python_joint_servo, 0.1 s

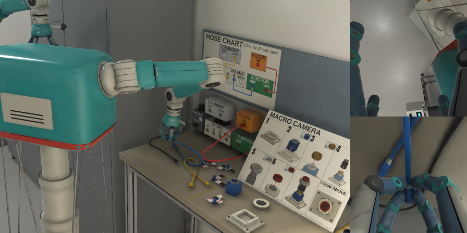R joints 70 67 -97 105 82 -49 -59, 428 -303 58, 7 13 -99, -40 91 9, 13, tips 0 -12 122, 12 0 122, 0 15 123, -15 0 123. L joints 99 62 -46 134 -51 102 11, 239 179 428, 0 0 -100, 0 -100 0, 126, tips 0 73 123, 73 0 123, 0 -73 123, -73 0 123. Torso joints 560. Camera -1181 -843 835, 88 28 -37, 32 -95 3
right.servo_j([1.218, 1.163, -1.693, 1.829, 1.432, -0.855, -1.030])
right.gripper.move(0.013)
right.move_thumb(0.000, -0.012, 0.122)
right.move_index(0.012, 0.000, 0.122)
right.move_middle(0.000, 0.015, 0.123)
right.move_ring(-0.015, 0.000, 0.123)
left.servo_j([1.723, 1.089, -0.800, 2.332, -0.883, 1.775, 0.198])
left.gripper.move(0.126)
left.move_thumb(0.000, 0.073, 0.123)
left.move_index(0.073, 0.000, 0.123)
left.move_middle(0.000, -0.073, 0.123)
left.move_ring(-0.073, 0.000, 0.123)
torso.move(0.560)

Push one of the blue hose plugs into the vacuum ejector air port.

right.servo_j([1.264, 1.170, -1.695, 1.857, 1.333, -0.943, -0.768])
right.gripper.move(0.000)
right.move_thumb(0.000, -0.007, 0.119)
right.move_index(0.002, 0.000, 0.116)
right.move_middle(0.000, 0.002, 0.116)
right.move_ring(-0.001, 0.000, 0.117)
